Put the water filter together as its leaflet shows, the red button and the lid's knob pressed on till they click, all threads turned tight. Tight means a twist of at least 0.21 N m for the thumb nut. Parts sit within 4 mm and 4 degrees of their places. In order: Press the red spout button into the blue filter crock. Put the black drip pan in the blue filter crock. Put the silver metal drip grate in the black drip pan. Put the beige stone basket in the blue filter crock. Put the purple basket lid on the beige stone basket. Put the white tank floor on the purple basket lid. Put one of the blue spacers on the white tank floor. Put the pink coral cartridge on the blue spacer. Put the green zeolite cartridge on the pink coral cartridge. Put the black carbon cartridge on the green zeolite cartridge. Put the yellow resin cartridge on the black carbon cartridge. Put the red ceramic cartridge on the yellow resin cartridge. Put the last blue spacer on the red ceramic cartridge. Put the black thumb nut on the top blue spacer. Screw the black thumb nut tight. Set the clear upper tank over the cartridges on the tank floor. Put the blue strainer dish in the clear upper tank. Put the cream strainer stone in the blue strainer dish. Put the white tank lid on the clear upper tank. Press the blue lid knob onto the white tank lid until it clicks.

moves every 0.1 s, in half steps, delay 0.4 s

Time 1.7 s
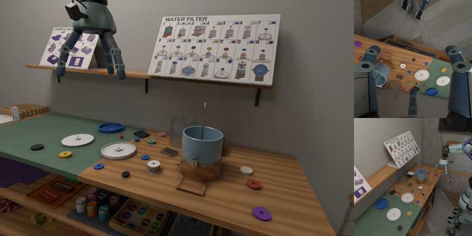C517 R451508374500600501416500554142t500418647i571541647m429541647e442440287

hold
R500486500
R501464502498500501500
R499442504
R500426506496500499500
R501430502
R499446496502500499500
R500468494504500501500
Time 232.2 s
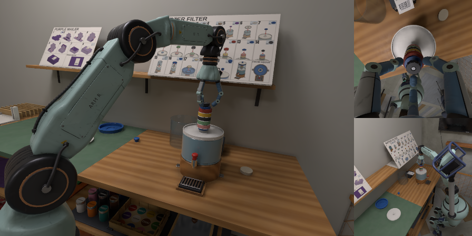C517 R532538443500600500535500406048t500468646i528516647m473516646e469490385

R500474500
R500482500
hold
hold
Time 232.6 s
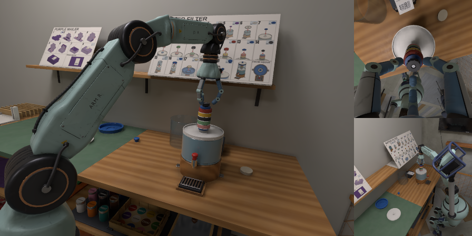C517 R532535443500600500535500406048t500468646i528516647m473516646e470491385

hold
R500496500
R500484500e503490501
R500472500e503474501
R501462502e502464499
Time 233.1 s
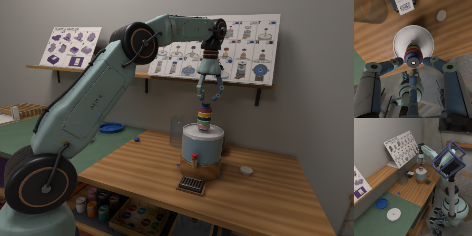C517 R532532443500600500535500406048t500468646i528516647m473516646e471491385

R501454502e503464503
R500448500e503464503
R500456500e503462501
R500460500e500458500
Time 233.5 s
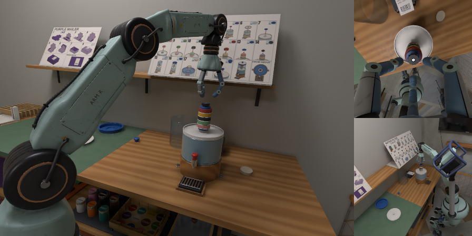C517 R532526443500600500535500406048t500468646i528516647m473516646e471487386

R501460502e500458500
R501458502e500454500
R500458500e497448499
R500456500e497446499
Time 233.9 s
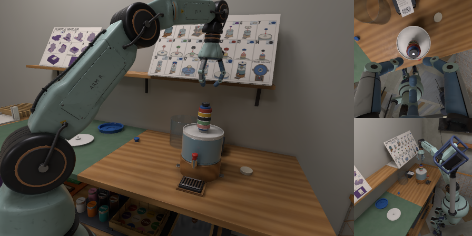C517 R532516443500600500535500406048t500468646i528516647m473516646e472478386

R501454502e497446499
R501454502e496442499
R500456500e495436497
R500464500e492436496
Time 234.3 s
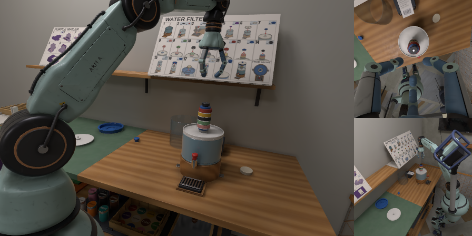C517 R532506443500600500535500406048t500468646i528516647m473516646e471467386

R500472500e492436494
R500484500e492450496
R500498500
R499504498
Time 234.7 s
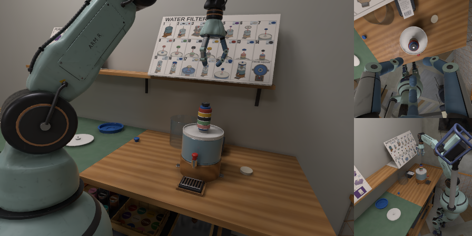C517 R532497443500600500535500406048t500468646i528516647m473516646e470454386

hold
hold
hold
R501500504 B500501500
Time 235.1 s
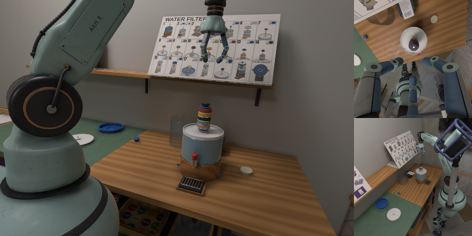C517 R532496443499600500535500406048t500468646i528516647m473516646e470447385

B501506500
B501514499
B501521499
B500525499
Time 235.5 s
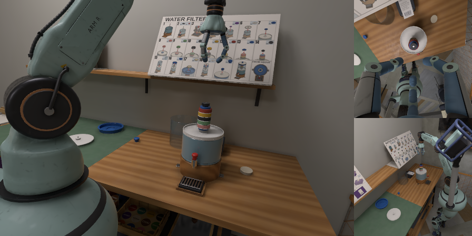C517 R532495443500600500535500406048t500468646i528516647m473516646e469448385

B500523499
B501517499
hold
hold
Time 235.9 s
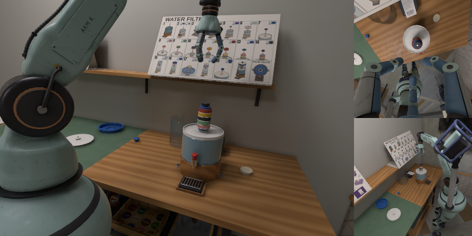C517 R525495446500600500535500406048t500468646i528516647m473516646e462448388

hold
hold
hold
hold
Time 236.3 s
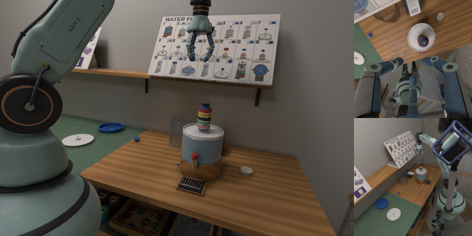C517 R521495448500600500534500406048t500468646i528516647m473516646e458448390

hold
hold
hold
hold
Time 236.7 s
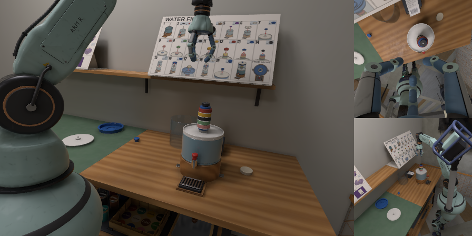C517 R521495447500600500534500406048t500468646i528516647m473516646e458448389

R497498505504488501500t500504500i496497500m504498500
R495502510510474499500
R491536518518454496500t500504500i496497500m504498500
R487572525523436494500i496498499m503498499
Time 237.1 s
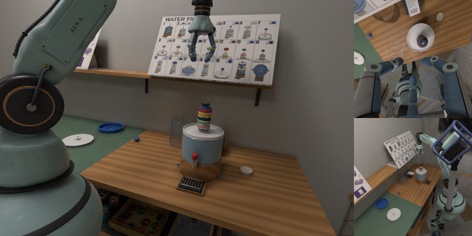C517 R521495447500600500534500406048t500468646i528516647m473516646e458448390

R485590530526426489500t500511496i485492494m514492494
R483598531526422485500t500503499i495497498m504497498
R481600532526422478500t500509497i488493495m511493496
R481598532525424473500t500495502i507504503m493504503
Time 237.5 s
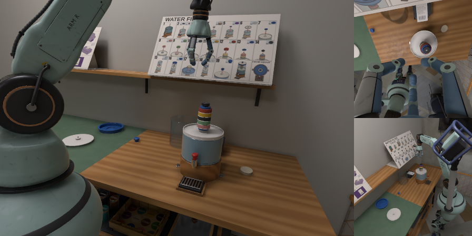C517 R519503451500599512564509423038t500473646i523513647m477514646e455445386

R479598532523426467500
R480594534519430464500t500494503m492505504
R480592534516432461500
R481590536511436458500
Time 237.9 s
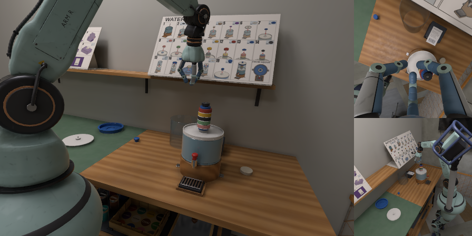C517 R516525459503595531596505474019t500480644i514508643m485508643e452442384

R484586546506436456500
R490580556500434458500
R496572569495428460500
R500560582489426461500
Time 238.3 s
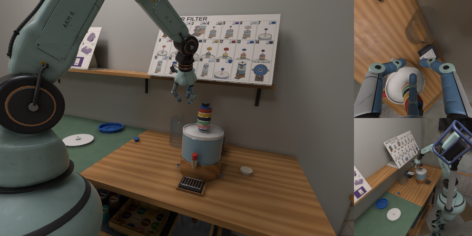C517 R512545468510589544594477524036t500474647i522512646m477513647e452444388

R505554589485428467500
R507552589482432472500
R506552568485450482500
R505544539492472490500
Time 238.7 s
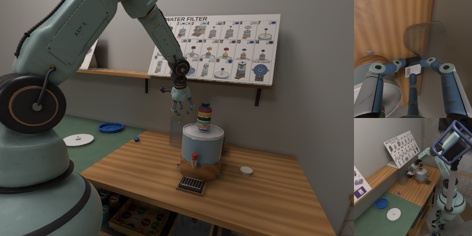C517 R511560482513587547558455568036t500474647i522513646m477513647e458454400

R501526516498486494500
hold
hold
hold
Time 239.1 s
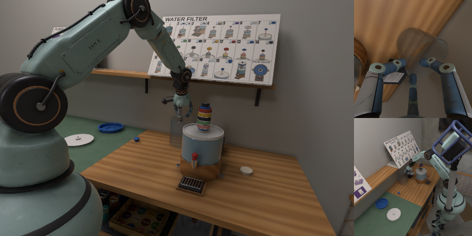C517 R512571497509591541521458588036t500474647i522513646m477513647e463467413

hold
R503516503
R504530505
R504536505
R501532502
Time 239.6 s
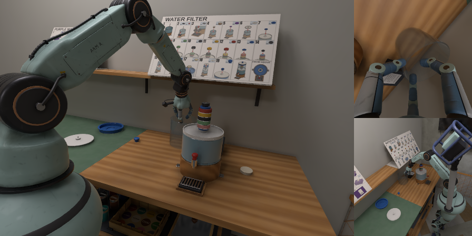C517 R512572497509591541519458589036t500474647i522513646m477513647e463468413

R500528500
R500524500
R500514500
hold
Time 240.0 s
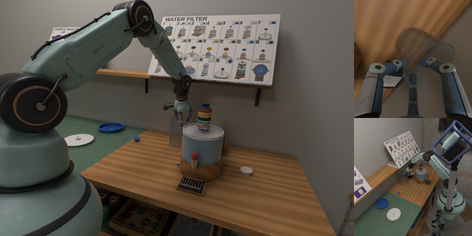C517 R513579498509591541519458589036t500474647i522513646m477513647e465472415

hold
hold
Rt500506500i496498501m505497500
R499500498
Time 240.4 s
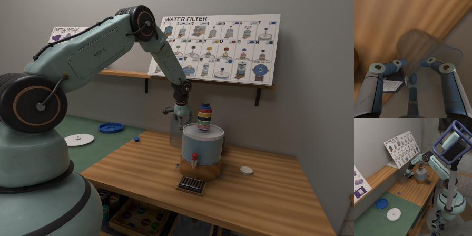C517 R513583498509591541519458589036t500474647i522513646m477513647e465474416

R499500496501500502500t500506500i496498500m505497500
R499500496t500506500i494497500m505497500
R501500496t500506500i495497500m505497500
R501500496t500506500i495497500m505497500
Rt500501499i494497499m505497499
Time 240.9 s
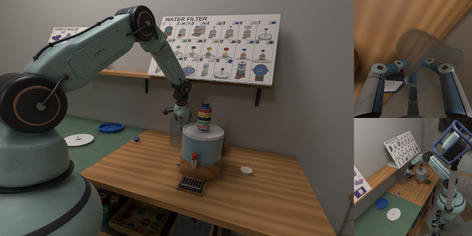C517 R512583498509591541519458588028t500479647i519511647m481511647e465474416

Rt500500499i494497499m506496499
Ri495496499m505496499
Ri496496500m505496500
Ri496497500m504496500
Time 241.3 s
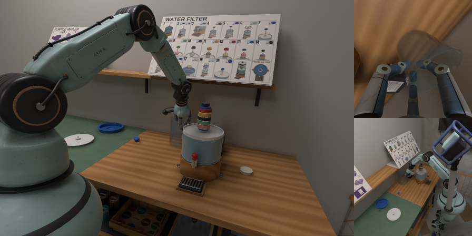C517 R512583497509591542519458588017t500484648i514509647m486509647e466473416

Ri495497500m505496500
Ri498498499m502498499
Rt500514493i484489488m517489487
Rt500526484i470482472m530481471
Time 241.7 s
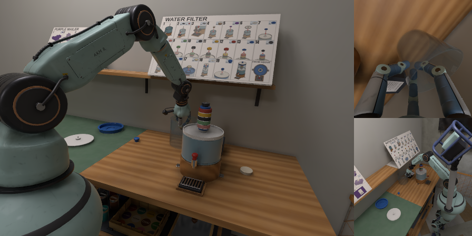C517 R512583497509591542520458588010t500483647i509506647m491506647e466473416

Rt500533476i463478459m537478459
R500494500t500532477i465480462m535480462
R499476498500498500500i465482464m535482464
R497452491498496501500t500531478
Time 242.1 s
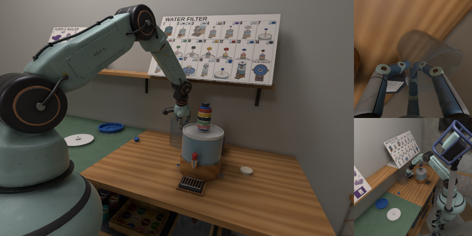C517 R512583497508591541520458589002t500485646i506503646m495503646e466473416

R489434468494492502500
R481422445491486505500
R477422434488482508500
R476426430486478509500
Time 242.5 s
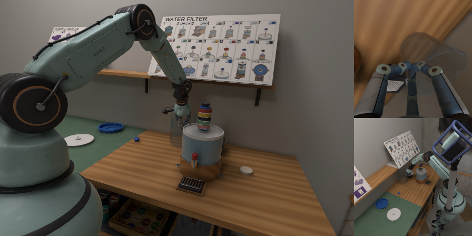C517 R512580496508591540519459589000t500486645i505500644m496500644e465471414

R477426425486478509500
R477426425489478510500
R477428427491478510500
R480426429491480510500
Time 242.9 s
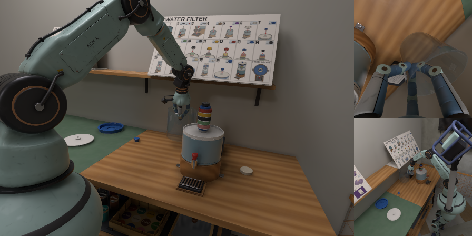C517 R508564484500594533510467594000t500487645i505501644m496500644e460458405

R482422428491480510500
R485422431492480509500
R489418436496482508500t500530479
R494412439498486507500
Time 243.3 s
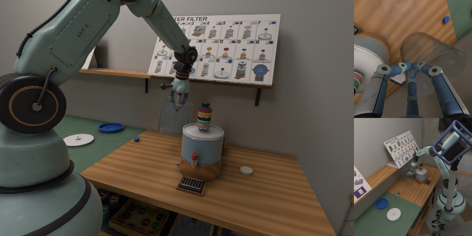C517 R502548468489597524497476597000t500487645i505501644m496500644e456449394

R502408442501490502500
R509406451
R519402458505504496500
R531406460507514496500
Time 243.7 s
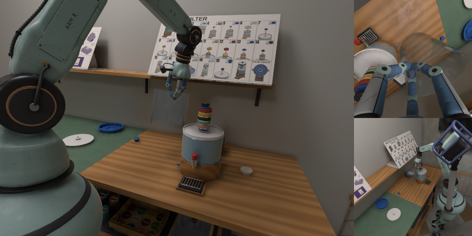C517 R499531453482597517485480597000t500487645i505501644m496500644e450442384

R544414462503526495500
R557418462500538494500
R569430466493542492500
R576444470485538492500
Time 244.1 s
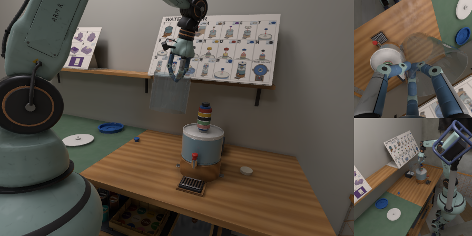C517 R502510442484597519484478596000t500487645i505501644m496500644e445437376

R579466477478528493500
R575486483476516491500
R551516489481508494500m535483463
R524540496490502497500i465482463
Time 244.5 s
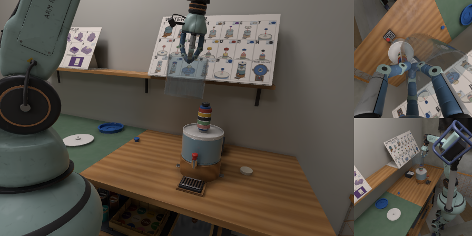C517 R516493434494598518511482598000t500487645i505501644m496500644e449438375

R504548501
R500550500
R500550500501500497500
R500550500
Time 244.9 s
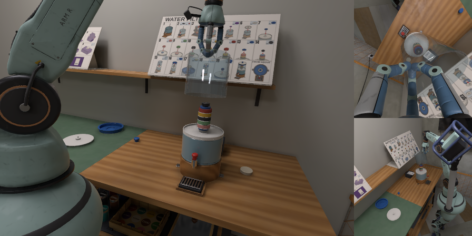C517 R529493430500600504522496598000t500487645i505501644m496500644e457443380

R498548501
R497548499
R497544499
R500540500
